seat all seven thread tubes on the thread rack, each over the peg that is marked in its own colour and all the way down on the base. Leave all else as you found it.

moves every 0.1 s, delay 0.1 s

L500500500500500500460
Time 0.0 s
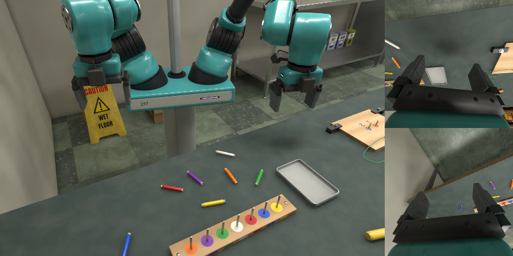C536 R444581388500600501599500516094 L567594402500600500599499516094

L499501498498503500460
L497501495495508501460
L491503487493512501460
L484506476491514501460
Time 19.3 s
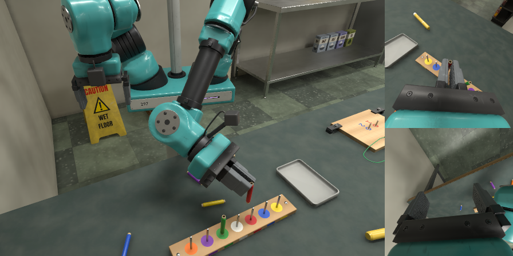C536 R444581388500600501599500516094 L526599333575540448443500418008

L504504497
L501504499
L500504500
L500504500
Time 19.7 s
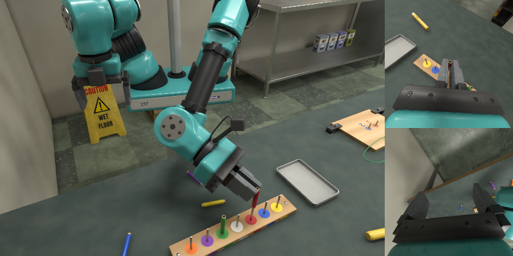C536 R445581388500600501599500516094 L528601332575540448443500418008

L500504500
L500503500500500500500
hold
hold
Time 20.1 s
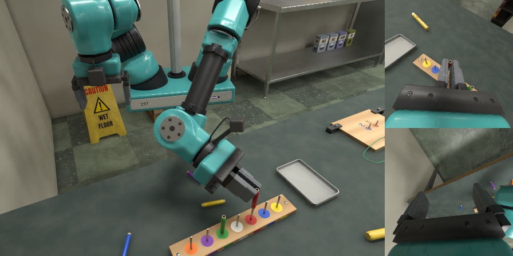C536 R445581388500600501599500516094 L528601332576539447443500418008

L500501500
L500499500
hold
L500499501
L500502501
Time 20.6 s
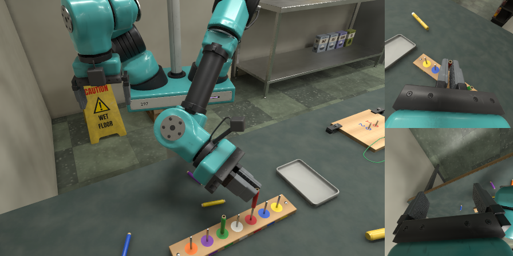C536 R444581388500600501599500516094 L528601332575539447443500418008

L500503500
L501503500
hold
L500500500
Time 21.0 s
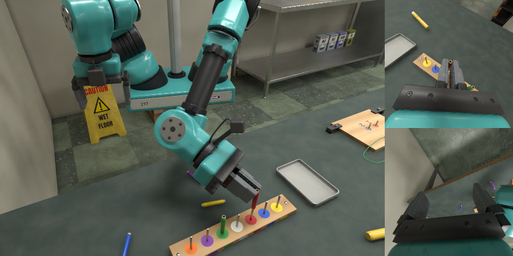C536 R445581388500600501599500516094 L528602332575539447443500418008

hold
L500501500
L500508500
L500516500
L500518500
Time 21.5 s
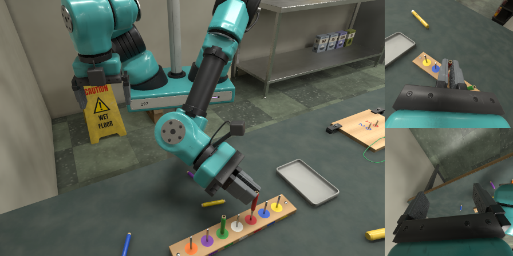C536 R445581388500600501599500516094 L528604332575539447443500418008

L500516500
L500513500
L500508500
hold
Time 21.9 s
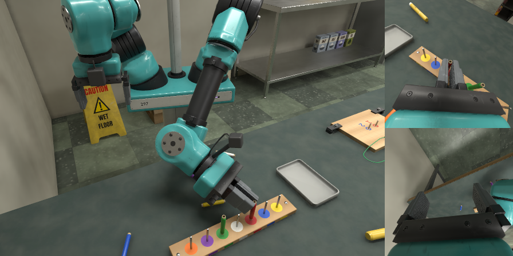C536 R445581388500600501599500516094 L528611332575539447443500418008

L500501500
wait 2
L500500500500500500510
L500500500500500500507
hold
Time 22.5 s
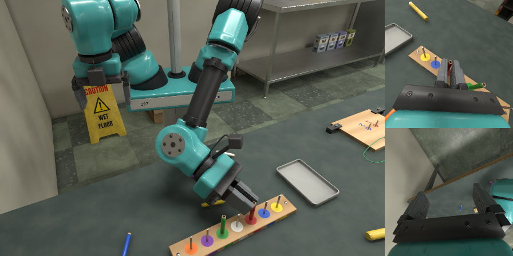C536 R445581388500600501599500516094 L528611332575539447443500418015

hold
hold
hold
L493495504
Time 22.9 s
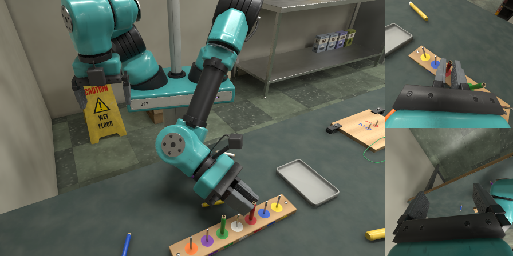C536 R445581388500600501599500516094 L528611332575539447443500418015

L486490509500499501500
L485491510501497507500
L488496508503495514500
L490499506503494517500
